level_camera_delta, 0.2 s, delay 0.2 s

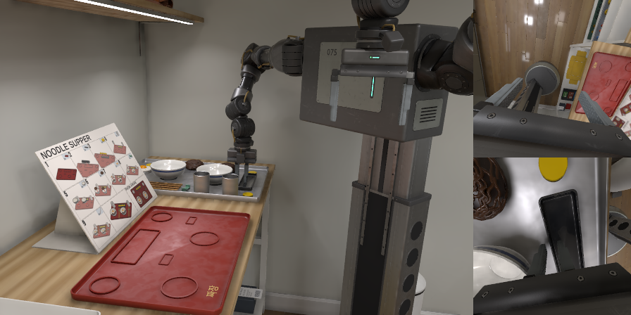R 30 503 1514, 0 100 0, 99 0 -16, 22. L 244 117 733, 0 100 0, -97 0 23, 110. Base. Camera 1324, 1 26 96, 100 -2 0

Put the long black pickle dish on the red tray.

R500500499 L500500500 B500500500
